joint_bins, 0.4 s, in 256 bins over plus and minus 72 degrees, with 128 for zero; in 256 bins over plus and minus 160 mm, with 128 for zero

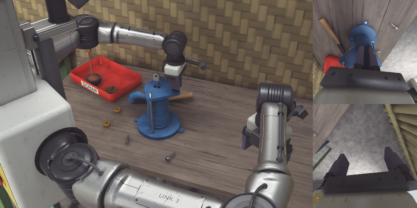R joints 104 71 -93 109 98 -98 39, 461 -401 356, 0 0 -100, 0 -100 0, 94. L joints 88 25 -93 79 89 -86 -5, 605 117 226, 0 0 -100, -87 -50 0, 10. Torso joints 306. Base. Camera -169 -809 1083, 47 63 -62, 79 -62 -4

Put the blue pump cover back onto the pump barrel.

128 128 128 128 128 128 128 255 127 129 128 129 127 129 127 70 128 128 128 128
